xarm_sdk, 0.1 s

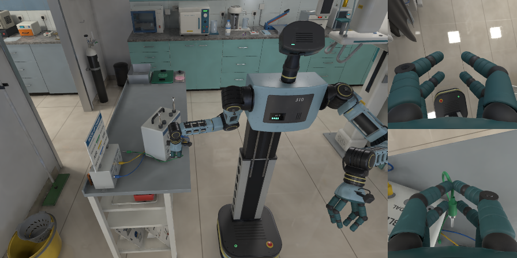R -72 -505 949, -20 1 -98, 97 -15 -20, 0, tips 18 -6 131, 19 7 131, -19 13 131, -19 -12 131. L 557 68 1200, 53 -24 -81, -17 -97 17, 25, tips 19 21 131, 19 -21 131, -19 -21 131, -19 20 132. Base. Camera 986 -438 1928, -80 3 -60, 4 100 -1
right.set_servo_cartesian([-72.1, -504.7, 948.5, -168.6, 1.3, 81.6])
right.set_gripper_position(0)
right.move_thumb(18.3, -6.2, 131.4)
right.move_index(18.6, 7.2, 131.2)
right.move_middle(-18.6, 13.2, 130.9)
right.move_ring(-18.6, -12.5, 130.9)
left.set_servo_cartesian([557.1, 68.4, 1200.1, 168.0, -33.8, -3.4])
left.set_gripper_position(191)
left.move_thumb(18.8, 20.6, 131.2)
left.move_index(18.6, -20.7, 131.2)
left.move_middle(-18.6, -20.7, 131.2)
left.move_ring(-18.6, 20.2, 131.6)
base.move(0.0, 0.0, 0.0)

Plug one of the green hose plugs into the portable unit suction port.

right.set_servo_cartesian([-101.8, -477.3, 924.6, -167.9, -3.3, 68.6])
right.move_thumb(18.4, 25.7, 107.9)
right.move_index(18.6, -35.3, 94.1)
right.move_middle(-18.6, -29.8, 97.1)
right.move_ring(-18.6, 30.5, 96.4)
left.set_servo_cartesian([557.1, 68.2, 1200.3, 168.2, -33.9, -3.4])
base.move(-0.1, -0.1, 0.0)
